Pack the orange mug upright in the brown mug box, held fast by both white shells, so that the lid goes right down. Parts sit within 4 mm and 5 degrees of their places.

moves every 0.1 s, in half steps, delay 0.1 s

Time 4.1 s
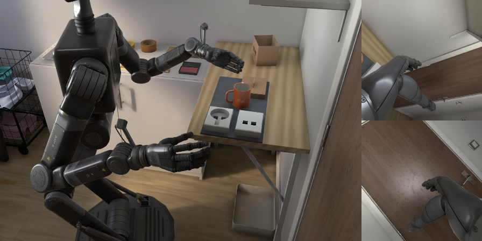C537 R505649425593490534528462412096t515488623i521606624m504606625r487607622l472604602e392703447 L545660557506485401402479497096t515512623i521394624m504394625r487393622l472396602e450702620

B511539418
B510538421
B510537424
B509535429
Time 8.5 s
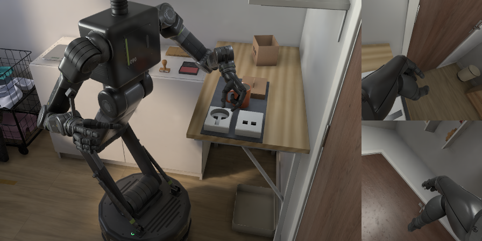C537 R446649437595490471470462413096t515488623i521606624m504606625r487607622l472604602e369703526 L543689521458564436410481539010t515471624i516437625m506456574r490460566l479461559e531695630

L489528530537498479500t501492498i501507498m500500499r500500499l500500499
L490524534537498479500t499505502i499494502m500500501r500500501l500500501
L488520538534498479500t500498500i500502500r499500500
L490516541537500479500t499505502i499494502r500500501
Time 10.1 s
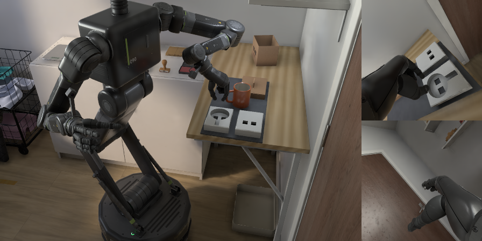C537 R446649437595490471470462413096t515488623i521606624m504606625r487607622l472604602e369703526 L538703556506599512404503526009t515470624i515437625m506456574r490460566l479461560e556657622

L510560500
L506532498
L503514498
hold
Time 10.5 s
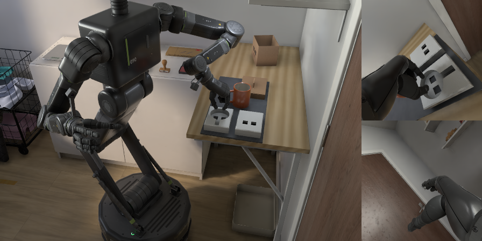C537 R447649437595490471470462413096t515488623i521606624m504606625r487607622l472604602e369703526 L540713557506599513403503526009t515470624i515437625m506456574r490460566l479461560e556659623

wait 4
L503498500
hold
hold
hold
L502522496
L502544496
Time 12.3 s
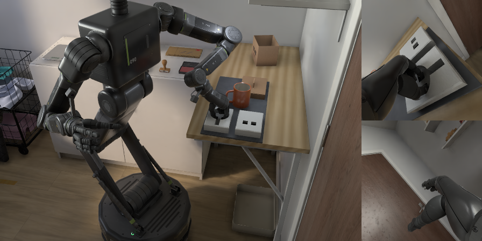C537 R446649437595490471470462413096t515488623i521606624m504606625r487607622l472604602e369703526 L540727556506599513404503526008t514470624i515437626m506456574r490460566l479461560e554665622

hold
Lt500496500i500505500
hold
Lt501495500i501506500
Lt501495500i501506500
Lt501498499i501502499
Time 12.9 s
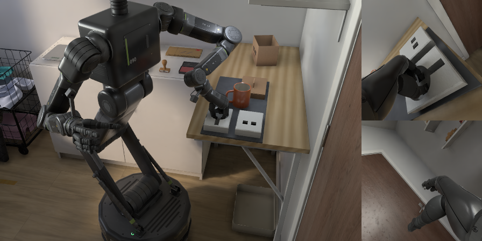C537 R446649437595490471470462413096t515488623i521606624m504606625r487607622l472604602e369703526 L539727556506599513404502526004t514468625i516441626m506456574r490460566l479461560e554665622

Lt501493498i501506498m500500499r500500499l500500499
L506504501t502488496i502510496m500500497r500500497l500500497
Lt502485496i502512496l501500497
L506490501t502486496m500500497r500500497
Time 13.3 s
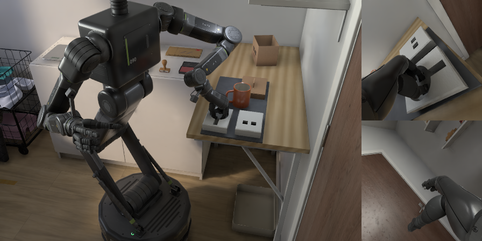C537 R446649437595490471470462413096t515488623i521606624m504606625r487607622l472604602e369703526 L539727556506599513404502526003t514468624i517443625m506456573r490460565l478461559e554665622

L506470501t502486496m500500497r500500497l501499498
L504454499i501512496m500500497l500500498
L502452499t502488496i501510496m500500497r500500497l500500498
L500464500t502493498i500507498m500500497r500500497l500500498
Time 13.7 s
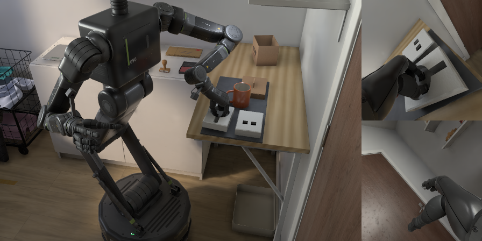C537 R447649437595490471470462413096t515488623i521606624m504606625r487607622l472604602e369703526 L540722556506599513404502526002t514467624i516443626m506456569r491460561l479460555e555662623

L500480500t502494498i501505498m500500497l500499498
Lr499499498
Lt501494499i501506498
Lr499498500
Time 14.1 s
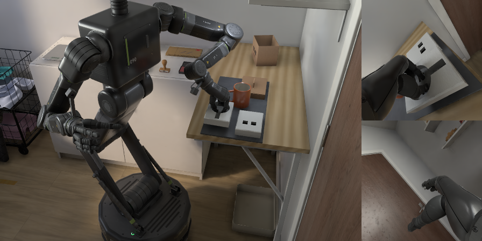C537 R446649437595490471470462413096t515488623i521606624m504606625r487607622l472604602e369703526 L540718556506599513404503526003t515467624i516442626m506456566r490460559l479460553e555662623

L503496500
L504476502e506482501
L506450508500498500500e509470506
L512420516e512456516
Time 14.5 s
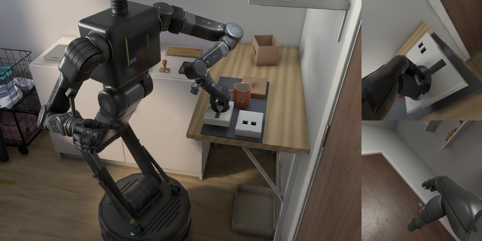C537 R447649437595490471470462413096t515488623i521606624m504606625r487607622l472604602e369703526 L540715557506599513404503526003t515467625i516442626m506456565r490458559l478459553e556659623

L516406530500496500500e510450532
L532420556e501446570
L543448582500496500500t501492498i501508498
L554476601500496500500t501491497i501509497m500499499r500500499
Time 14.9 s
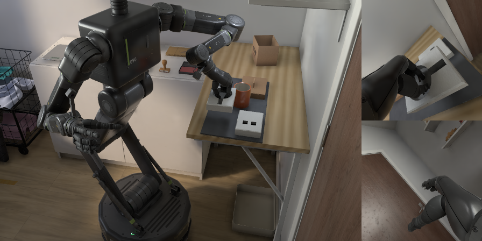C537 R446649436595490471470462413096t515488623i521606624m504606625r487607622l472604602e369703526 L544700564506599513403503524003t515467625i516442626m506456565r490458559l478459553e556649636

L559488608500494500500t501494498i501506498
L563494610500494500500
L560494609500494500500t501493498i501507498m500500501
L557492609499494498500t501492498i501508498
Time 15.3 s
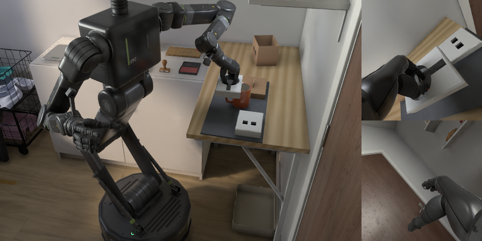C537 R447649437595490472470462413096t515488623i521606624m504606625r487607622l472604602e369703526 L553698582506599513402503521003t515467624i516442626m506455565r490458558l478459553e548644657

L557492609499494498500t501490497i501509497m500500499r500499499l500499499
L557494609499494498500t501489497i502511496r500499498
L560494609500494500500t501491498i501509497m500500498l500499499
L559494608500494500500t501489497i501510497e404468565
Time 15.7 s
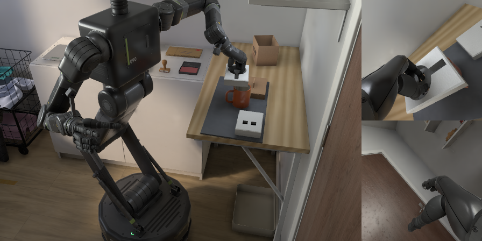C537 R447649437595490472470462413096t515488623i521606624m504606625r487607622l472604602e369703526 L565697606506599512401504517003t515467624i516443625m507455564r490457557l478458552e524633683

L559494608500494500500t501488496i501511496l500500499
L559494608499494498500t501487496i502513495
L558494606499494498500
L559494608499492498500
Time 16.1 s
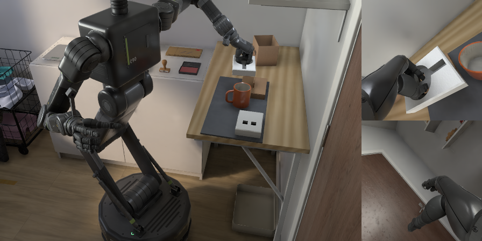C537 R447649437595490471470462413096t515488623i521606624m504606625r487607622l472604602e369703526 L575696624505599512401503514002t515467624i516443626m507455563r490457556l478458551e512630690

L558494606
L558492606500494500500e462490512
L559492608500494500500e470492509
L559494608499492498500e483496504
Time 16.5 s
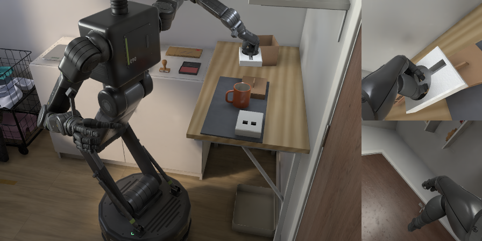C537 R447649437595490471470462413096t515488623i521606624m504606625r487607622l472604602e369703526 L586695645505599511401504510002t515467624i516443625m507455563r490457556l478458551e503626693

L558494611e490492502
L557494609500494497500e500496500
L557496609502494499500e512500496
L559496608500494500500e518504495
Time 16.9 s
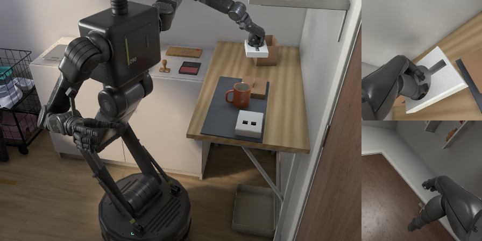C537 R447649437595490471470462413096t515488623i521606624m504606625r487607622l472604602e370703526 L596694667505599511400504506002t515467624i516443625m507455563r490457556l478458551e501625693

L558498606500494500500e524512493
L558498606
L558496606500496497500
L554496597500496497500
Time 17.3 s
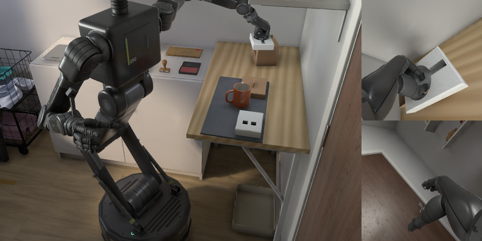C537 R447649437595490471470462413096t515488623i521606624m504606625r487607622l472604602e369703526 L609694690504599510400504502002t515467624i516443625m507455563r490457556l478458551e509628691

L546496585
L535500563
L523502543
L513502518
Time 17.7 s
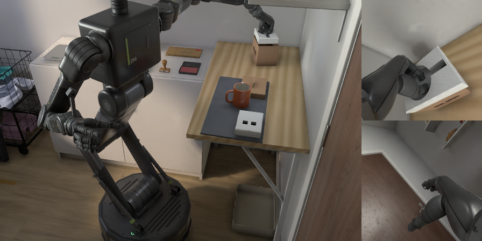C537 R447649437595490471470462413096t515488623i521606624m504606625r487607622l472604602e369703526 L617694706505599510400505500002t515467624i516443625m507455563r490457556l478458551e517632688

L505500507502498499500t502489497i502510497m500500499
Lt501493498i501506498
Lt501494498i501505498m500500501r500500501l501500501
Lm500500502
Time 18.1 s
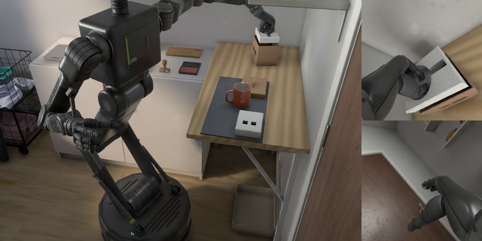C537 R447649437595490471470462413096t515488623i521606624m504606625r487607622l472604602e369703526 L618695708505599510400505499003t515467624i516442626m507455563r490457556l478458551e517632687

Li501506498r500501502l501501502
Lt501494499m500500502
L500496493
hold
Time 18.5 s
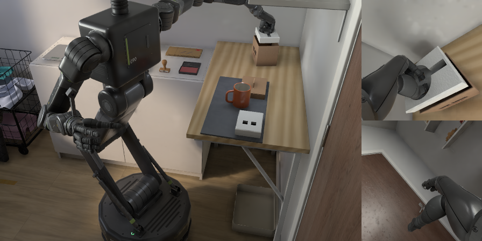C537 R447649437595490471470462413096t515488623i521606624m504606625r487607622l472604602e369703526 L618695708505599510400505499003t515467624i516442625m507455565r490458558l478459553e517632687

hold
hold
L502506499498498504500
L502514499496496508500
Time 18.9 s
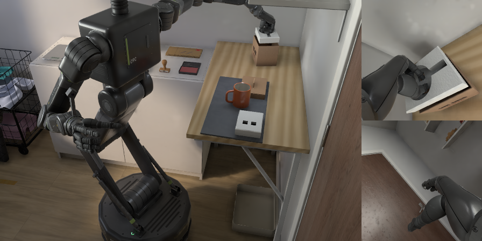C537 R447649437595490471470462413096t515488623i521606624m504606625r487607622l472604602e369703526 L618695708505599510400505499003t515467624i516442625m507455566r490458558l479459553e517632687

L502516499
L500514497
L500512497
L499512496
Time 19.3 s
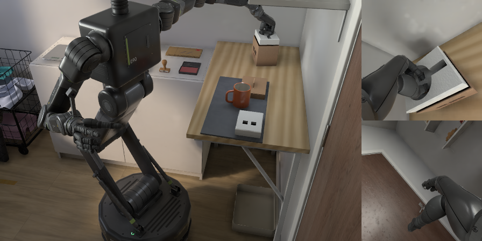C537 R447649437595490471470462413096t515488623i521606624m504606625r487607622l472604602e369703526 L618698708502600509400502498003t515467624i516442625m507455566r490458558l479459553e520633686

L500512497
L500514497
L500528497
L500544497
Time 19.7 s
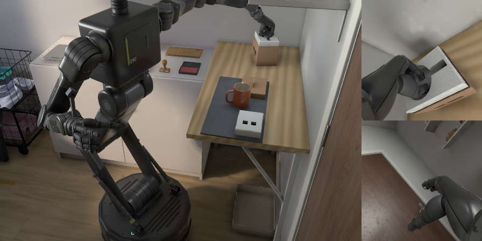C537 R447649437595490471470462413096t515488623i521606624m504606625r487607622l472604602e369703526 L618702708502600509400502498003t515467624i516442625m507455566r490458558l479459553e521633685

L499556496
L500558497
L500558497
L500554497
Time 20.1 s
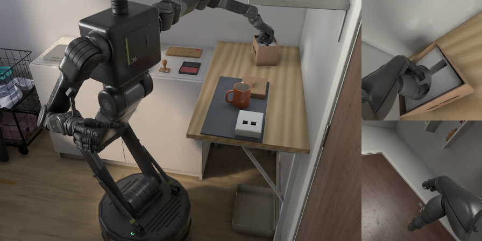C537 R447649437595490471470462413096t515488623i521606624m504606625r487607622l472604602e369703526 L618713708502600509400502498003t515467624i516442625m507455566r490458558l479459553e525636682

L500546497500500503500
L500536497500500507500
L502532496501500509500
L502530496501500509500
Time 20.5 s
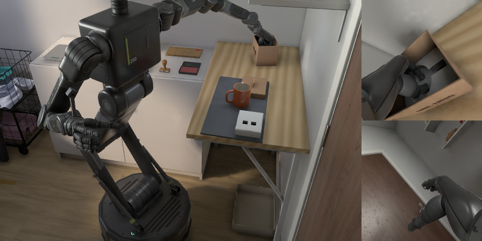C537 R447649437595490471470462413096t515488623i521606624m504606625r487607622l472604602e369703526 L618721708499600508400499498003t515467624i516442625m507455566r490458558l479459553e529638679

L502528496500500507500
L500524497499500506500
L500520497501500504500
L499516498
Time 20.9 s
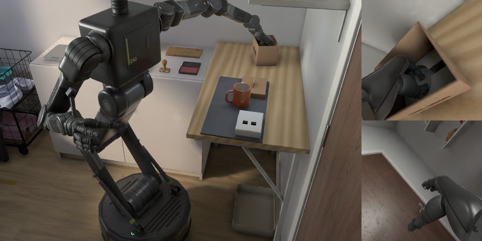C537 R447649437595490471470462413096t515488623i521606624m504606625r487607622l472604602e369703526 L618726707495600508400495498003t515467624i516442625m507455566r490458558l479459553e534642675

hold
hold
Lt501492498i501507498
L500502497t501491497i501508497m500500499r500499499l500499499
Lt501489497i501510497m500500498r500499498
